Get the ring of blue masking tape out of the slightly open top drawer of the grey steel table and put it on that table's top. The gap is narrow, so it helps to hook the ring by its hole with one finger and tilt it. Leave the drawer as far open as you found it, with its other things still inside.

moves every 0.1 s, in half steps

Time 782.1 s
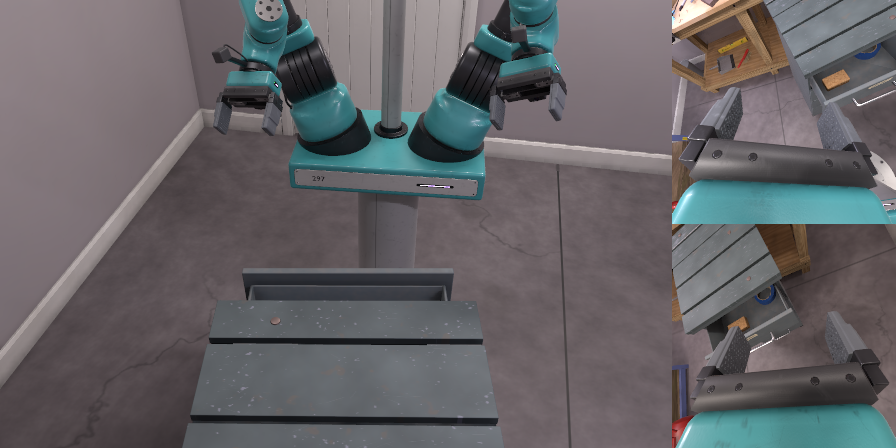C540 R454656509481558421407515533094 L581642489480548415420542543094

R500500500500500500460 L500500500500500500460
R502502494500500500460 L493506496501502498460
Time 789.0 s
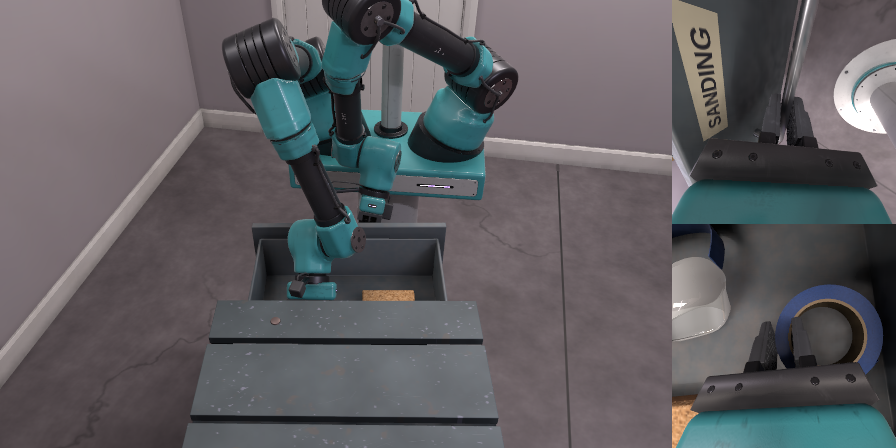C540 R484745455497573432400500505021 L511738520478586454501547588012

hold
hold
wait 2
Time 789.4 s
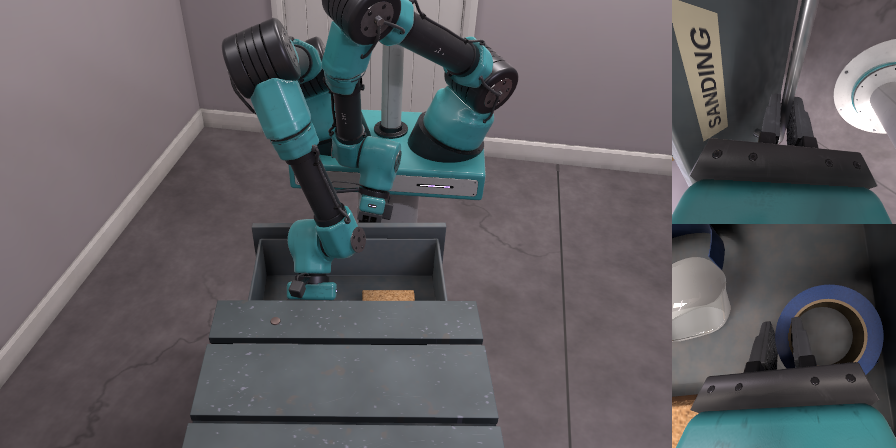C540 R484745455497573432400500505020 L511738520478586454501547588012

R500484503
R502464507
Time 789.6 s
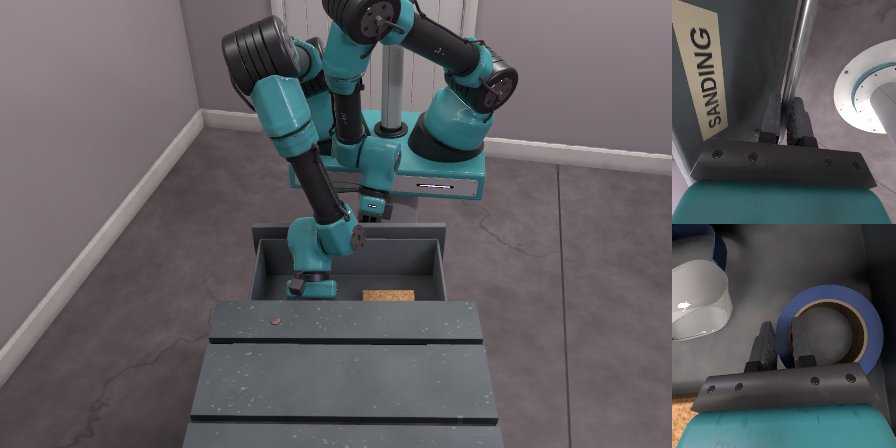C540 R484743455497573432400500505020 L511738520478586454501547588012

R502436513
R501414517
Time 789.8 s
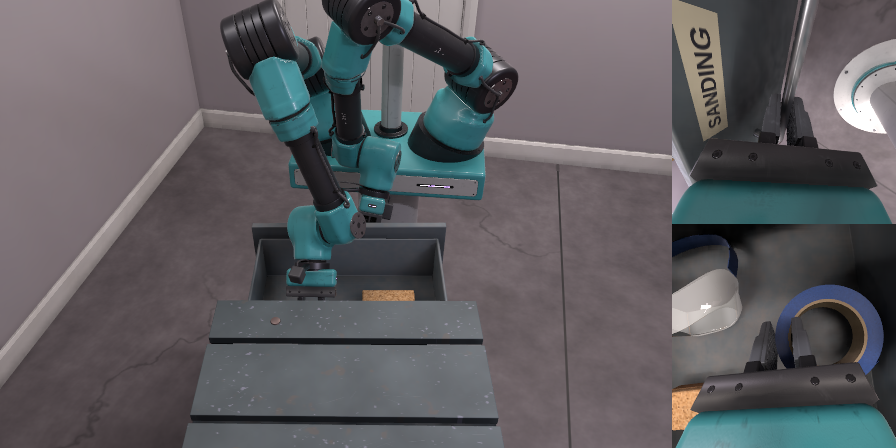C540 R484734457497573432400500505020 L511738520478586454501547588012

R503400518
R504396520
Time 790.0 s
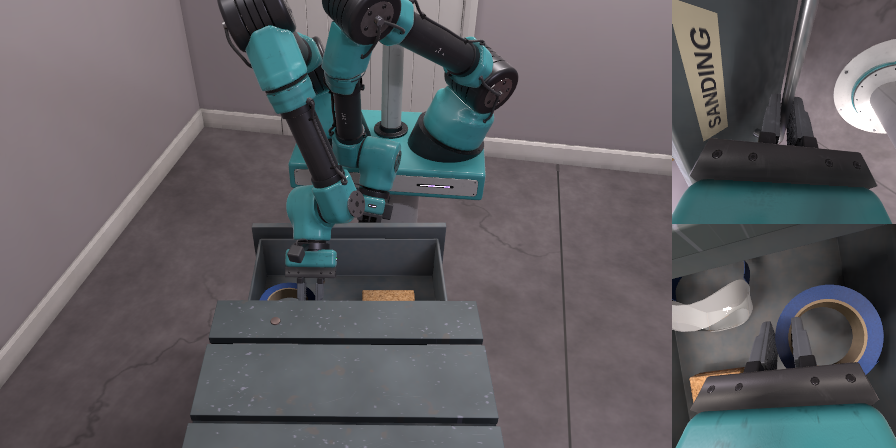C540 R485723459497573432400500505020 L511738520478586454501547588012

R504396520
R504394517
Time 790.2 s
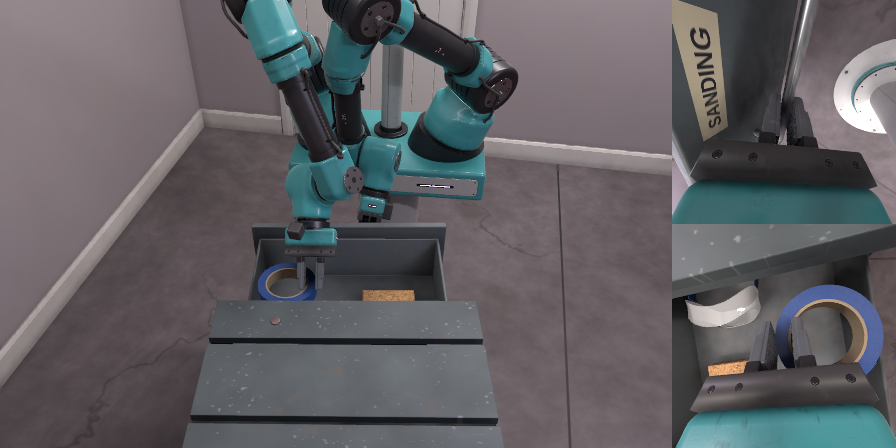C540 R485712461496573432400500505020 L511738520478586454501547588012

R503398508
R505400494
